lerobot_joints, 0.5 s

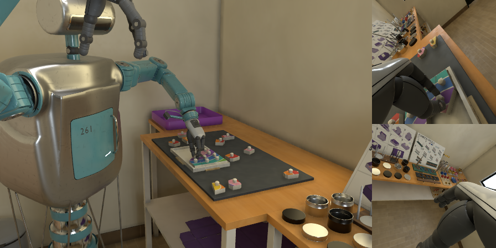R joints 123 53 -55 93 83 -115 36, 467 -322 474, 0 0 -100, 100 0 0, 96, tips 15 -12 123, 21 106 124, 4 106 125. L joints 83 99 -102 135 66 -31 10, 353 322 49, 1 -3 -100, -83 56 -3, 3, tips 15 -34 124, 16 -60 126, 6 -44 63. Torso joints 270. Base. Camera 810 -779 496, -40 88 -26, 91 41 0
{"right_j1.pos": 123.1, "right_j2.pos": 52.6, "right_j3.pos": -55.1, "right_j4.pos": 93.0, "right_j5.pos": 82.9, "right_j6.pos": -114.7, "right_j7.pos": 36.5, "right_grip.pos": 100, "right_thumb_x.pos": 15.0, "right_thumb_y.pos": -12.0, "right_thumb_z.pos": 123.1, "right_index_x.pos": 21.2, "right_index_y.pos": 105.6, "right_index_z.pos": 124.3, "right_middle_x.pos": 4.0, "right_middle_y.pos": 106.3, "right_middle_z.pos": 125.3, "left_j1.pos": 83.1, "left_j2.pos": 98.6, "left_j3.pos": -101.6, "left_j4.pos": 135.3, "left_j5.pos": 66.1, "left_j6.pos": -31.0, "left_j7.pos": 9.9, "left_grip.pos": 3, "left_thumb_x.pos": 14.9, "left_thumb_y.pos": -34.0, "left_thumb_z.pos": 124.2, "left_index_x.pos": 15.6, "left_index_y.pos": -60.1, "left_index_z.pos": 125.5, "left_middle_x.pos": 6.1, "left_middle_y.pos": -44.2, "left_middle_z.pos": 63.1, "t1.pos": 270.0, "forward.pos": 0.0, "left.pos": 0.0, "turn_left.pos": 0.0}

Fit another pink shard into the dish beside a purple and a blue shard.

{"right_j1.pos": 123.1, "right_j2.pos": 52.6, "right_j3.pos": -55.1, "right_j4.pos": 93.0, "right_j5.pos": 82.8, "right_j6.pos": -114.7, "right_j7.pos": 36.4, "right_grip.pos": 100, "right_thumb_x.pos": 15.0, "right_thumb_y.pos": -12.0, "right_thumb_z.pos": 123.1, "right_index_x.pos": 21.2, "right_index_y.pos": 105.6, "right_index_z.pos": 124.3, "right_middle_x.pos": 4.0, "right_middle_y.pos": 106.3, "right_middle_z.pos": 125.3, "left_j1.pos": 83.9, "left_j2.pos": 98.7, "left_j3.pos": -99.8, "left_j4.pos": 136.1, "left_j5.pos": 67.7, "left_j6.pos": -33.1, "left_j7.pos": 10.2, "left_grip.pos": 17, "left_thumb_x.pos": 14.8, "left_thumb_y.pos": -24.7, "left_thumb_z.pos": 124.2, "left_index_x.pos": 14.8, "left_index_y.pos": -68.7, "left_index_z.pos": 125.5, "left_middle_x.pos": 6.2, "left_middle_y.pos": -43.0, "left_middle_z.pos": 67.6, "t1.pos": 270.0, "forward.pos": 0.0, "left.pos": 0.0, "turn_left.pos": 0.0}
